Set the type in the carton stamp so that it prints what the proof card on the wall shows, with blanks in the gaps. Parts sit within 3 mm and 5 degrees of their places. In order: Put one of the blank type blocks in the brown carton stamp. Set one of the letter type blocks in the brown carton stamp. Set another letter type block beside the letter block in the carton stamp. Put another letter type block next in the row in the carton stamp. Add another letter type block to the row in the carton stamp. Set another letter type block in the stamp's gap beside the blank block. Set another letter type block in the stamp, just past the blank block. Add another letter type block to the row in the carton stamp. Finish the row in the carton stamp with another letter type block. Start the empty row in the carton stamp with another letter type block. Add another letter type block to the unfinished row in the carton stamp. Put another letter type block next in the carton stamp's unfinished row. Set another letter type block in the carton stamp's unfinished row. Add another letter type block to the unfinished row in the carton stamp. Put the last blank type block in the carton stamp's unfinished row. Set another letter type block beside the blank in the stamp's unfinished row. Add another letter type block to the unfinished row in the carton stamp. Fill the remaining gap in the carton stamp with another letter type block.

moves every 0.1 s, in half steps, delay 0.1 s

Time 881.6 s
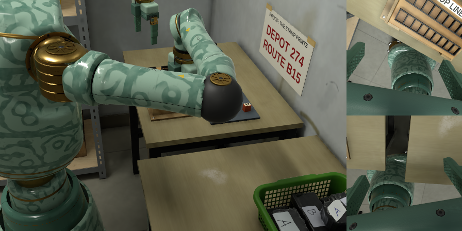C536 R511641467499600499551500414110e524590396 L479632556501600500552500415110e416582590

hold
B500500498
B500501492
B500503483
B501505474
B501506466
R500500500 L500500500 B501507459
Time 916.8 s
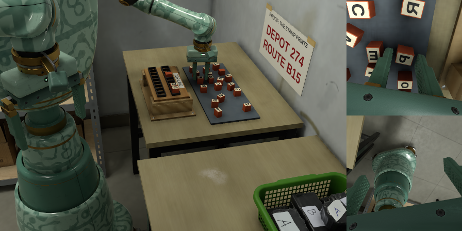C536 R450600381499600500435500424110e383539354 L531680566501600500400501494034e463601579

hold
hold
L500498500
L500478500
L499452499
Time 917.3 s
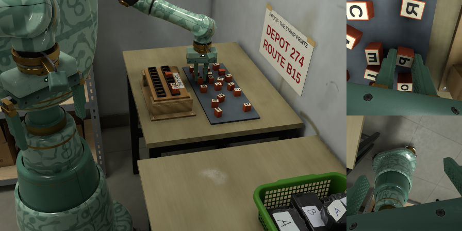C536 R450600381499600500435500424110e383539354 L531680566502600501400502494023e463601578

L491428489500498500500
L478418474499494501500e479472527
L458420452499492501500
L439428428499490501500
L424448411499488501500
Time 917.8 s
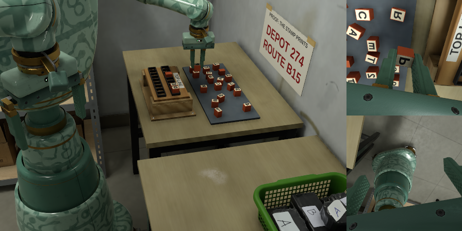C536 R450600381499600500435499424110e383539354 L525661558503600501401503490023e458595585

L420470404499488501500e475500501
L426490410499488501500e479514491
L436502422499490501500e484520485
L452508443499492501500
L468508461499492501500
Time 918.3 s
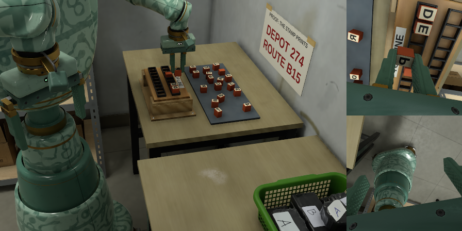C536 R450600381499600500435499424110e383539354 L507656537502600501402503480023e452595585

L484506479
hold
hold
hold
L499516501501500499500
L499534501
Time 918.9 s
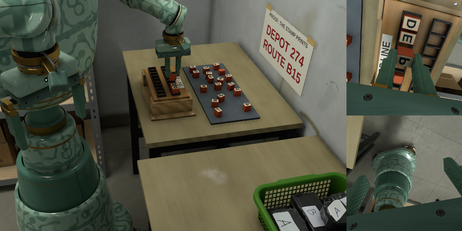C536 R450600381499600500435500424110e383539354 L504657533502600500403502477023e451597583

L500536500
L501528499
L500518500
L499512501
hold
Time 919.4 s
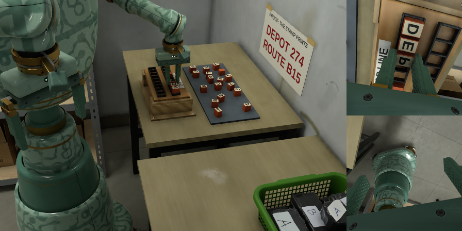C536 R450600381499600500435500424110e383539354 L504665533502600501403503477023e450600581

L500502500
hold
hold
L500500500
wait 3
L500500500500500500511
hold
hold
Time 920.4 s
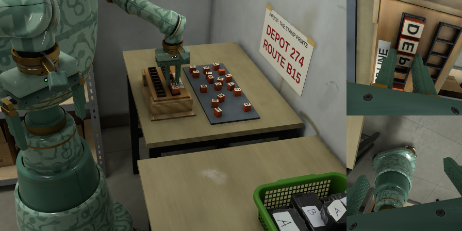C536 R450600381499600500435500424110e383539354 L504666533502600501403503477033e450600581

hold
L500490500
L500470500
L500460506
L506474517
L519490535
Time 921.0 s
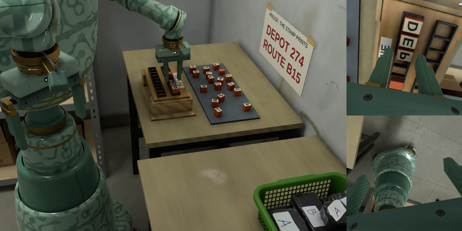C536 R450600381499600500435500424110e383539354 L504661533503600501403503477034e451597583

L531498560500498500500e496484513
L542500581499498501500e495482514
L548500595499498501500e500480514
L552508599500498500500e507486510
L554532600500498500500e514500500
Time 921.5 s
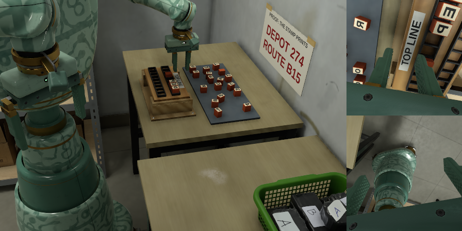C536 R450600381499600500435500424110e383539354 L513659550501600500403501476034e451593587

L552552596501498501500e521514490
L545556587501498501500
L537552571
L527540550
L515528531501498499500
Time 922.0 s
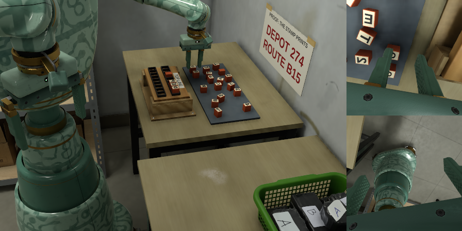C536 R450600381499600500435500424110e383539354 L526671573500600500403500474034e457595585

L506514514
hold
hold
L500518497
L501534499500500497500
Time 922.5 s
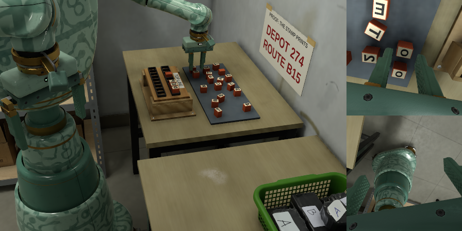C536 R450600381499600500435500424110e383539354 L528674577500600500404500474034e459596584

L500532500
L500518500501500499466
hold
hold
hold
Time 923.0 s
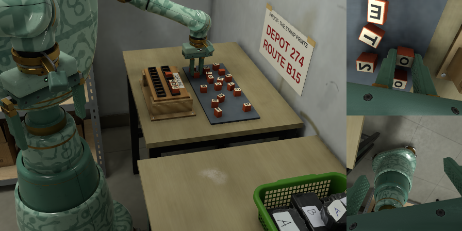C536 R450600381499600500435500424110e383539354 L528680577501600501404501474023e459599581

L500498500
L500478500
L497452497
L490430488e479472525
L479420469500502500500e474470525
L462420442
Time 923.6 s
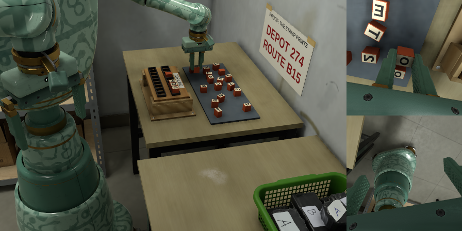C536 R450600381499600500435499424110e383539354 L527672576502600501404502474023e457595585

L445426415499502501500
L434446396499502501500
L428470387499504501500e479498502
L432490394e484514491
L441502408e491520486
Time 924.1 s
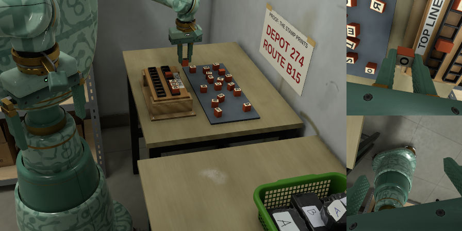C536 R450600381499600500435499424110e383539354 L513656554503600501403503476023e449589589

L456508430499502501500
L470510453
L485506478
hold
hold
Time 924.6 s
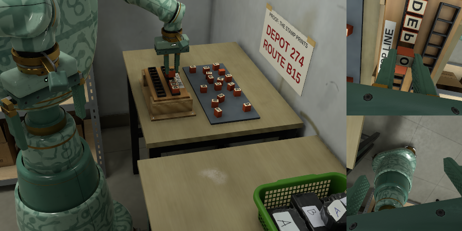C536 R450600381499600500435500424110e383539354 L503658539502600501403502477023e448593586

hold
L500516500
L499532499499502499500
L499534499
L497528500
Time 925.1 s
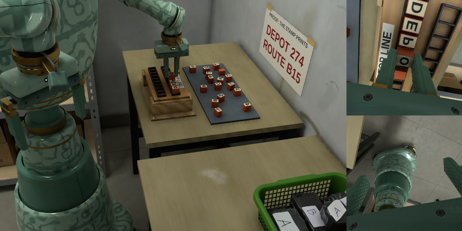C536 R450600381499600500435500424110e383539354 L503662538502600500403502478023e447595585

L500520500
L499514501
hold
hold
L500500500500500500511
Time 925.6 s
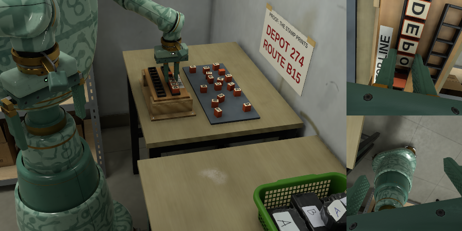C536 R450600381499600500435500424110e383539354 L503666538503600500403503478023e446596584

hold
hold
hold
L500496500
L500476500e499496504
L500458503500496500500
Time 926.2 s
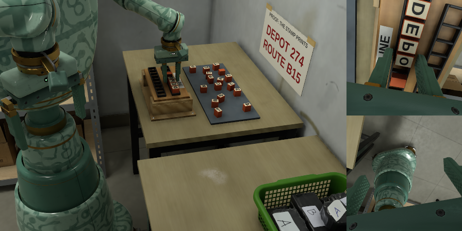C536 R450600381499600500435500424110e383539354 L503665538503600500403503478034e446596584

L506466508500478500500
L515484517500454500500
L530496529499424501500
L544500541499400501500e504520482
L552500550499390501500e508524480
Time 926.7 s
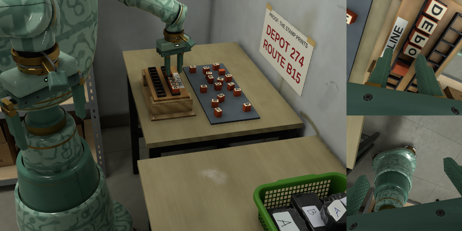C536 R450600381499600500435500424110e383539354 L506659542503600500414502449034e446596584

L555500555499388501500e517520483
L557500557499388501500e527516487
L558500555500390500500e531514488
L557500557501390501500e536512488
L557504557501388501500e539512488
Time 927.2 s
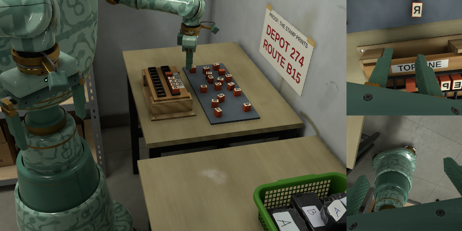C536 R450600381499600500435500424110e383539354 L521659556501600500498500400034e451601580

L557524557500388500500e540518478
L558546555500390500500e544526468
L552556550501390501500e546526461
L545554543503392500500e544524462
L533544532503408500500e535518467
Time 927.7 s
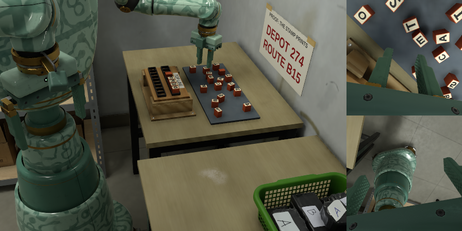C536 R450600381499600500435500424110e383539354 L535667570500600499583500445034e463606574

L519532521503432500500
L510516510501462499500
L503506503
hold
hold
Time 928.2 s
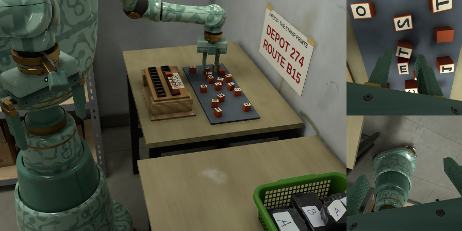C536 R450600381499600500435500424110e383539354 L541674575500600499600500494034e469608568

L499518501
L497536500503500500500
L497534500
L500518500501500499466
hold
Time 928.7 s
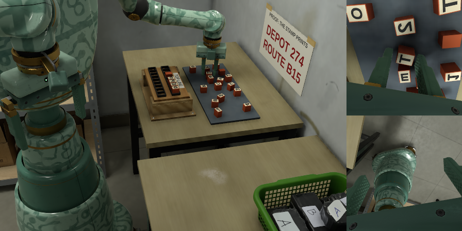C536 R450600381499600500435500424110e383539354 L540680575500600501600500494034e469609567

L500500500500500500500
hold
L500496500
L499476501
L497452500500504500500
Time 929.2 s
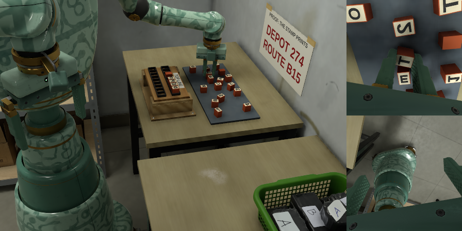C536 R450600381499600500435500424110e383539354 L540680575500600501600500494023e470609566

L493432493500522500500
L484420488500546500500
L470420477499576501500
L455428466499600501500
L445448456499610501500e454478531
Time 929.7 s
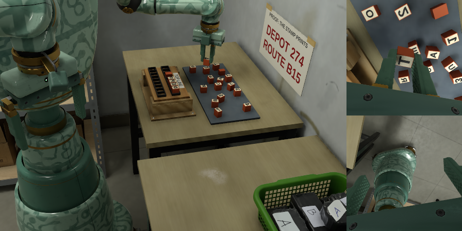C536 R450600381499600500435499424110e383539354 L536661571501600502589500455023e463605574

L441468452499612501500e454486520
L439486451499612501500e454490514
L439496451499612501500e456492511
L439500451499612501500e456492508
L439500451499612501500e459490508
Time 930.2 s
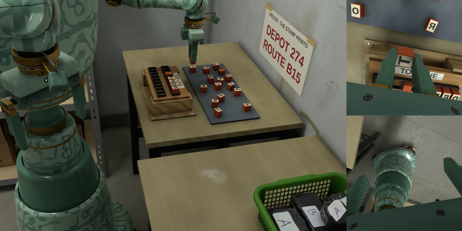C536 R450600381499600500435499424110e383539354 L521655559502600501509501400023e451601579

L439500451500612500500e462486508
L441500452500612500500e466484509
L447502458500612500500e473484511
L454506464500608500500e480484512
L465510473500590500500e490486510
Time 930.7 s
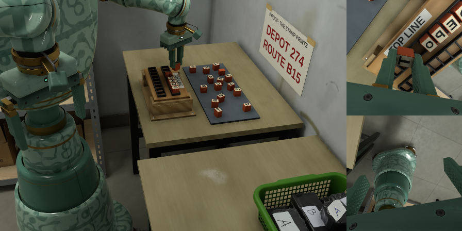C536 R450600381499600500435500424110e383539354 L506656547502600501420502440023e441598582

L477508481500570500500e496490507
L488504492500538500500
hold
L500500500500502500500
hold
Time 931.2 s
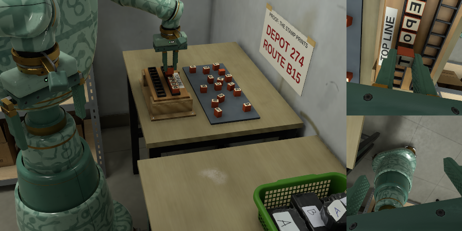C536 R450600381499600500435500424110e383539354 L502657544502600500403502477023e440596583

hold
L499518501
L499534501
L500536500500500497500
L500528500
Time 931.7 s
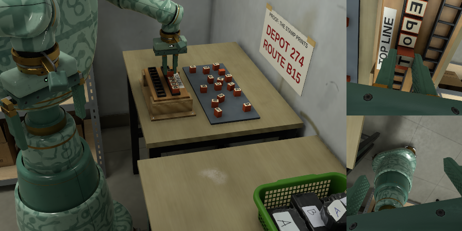C536 R450600381499600500435500424110e383539354 L502662544502600500403502478023e439597582

L500518500
L500512500
L500506500
hold
hold
L500500500500500500511
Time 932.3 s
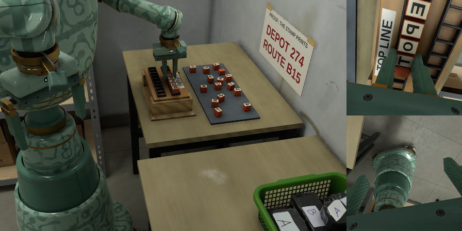C536 R450600381499600500435500424110e383539354 L502666544503600500403503478023e438599580

hold
hold
hold
L500488500
L500466500
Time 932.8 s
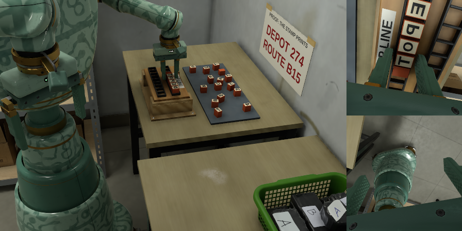C536 R450600381499600500435500424110e383539354 L502666544503600500403503478034e438599580

L504460507e506486514
L515474519500498503500e512490511
L532492539500496503500
L552498561500496500500
L569500579500494500500e537490513
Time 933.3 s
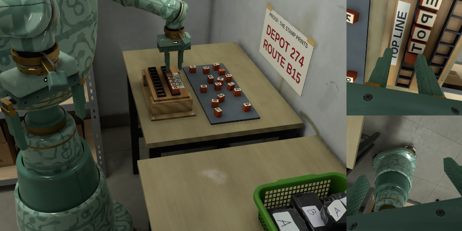C536 R450600381499600500435500424110e383539354 L507660549502600501403502476034e441596583

L577500590500494500500e548492510
L582514594499494501500e555500503
L583536598500494500500e563510491
L577552593501494501500e566516483
L569558582503494500500e569518477
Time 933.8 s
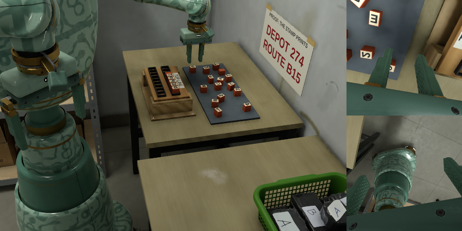C536 R450600381499600500435500424110e383539354 L527664573501600499404500471034e454595585

L555550564503496500500e560514477
L539538546503496500500
L522524526
L506512511
hold
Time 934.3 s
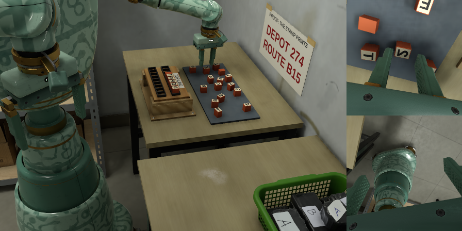C536 R450600381499600500435500424110e383539354 L538674586500600500406499467034e469598580

hold
L500500500
L501510501
L503528500500500497500
L501532499
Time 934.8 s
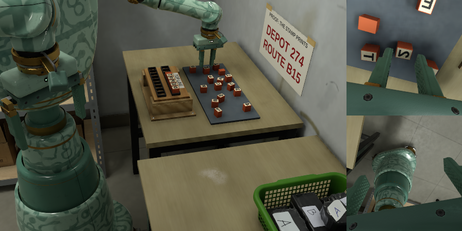C536 R450600381499600500435500424110e383539354 L538676586500600500405500468034e469599579

L501524499500498497500
L500512500501498499466
hold
hold
hold
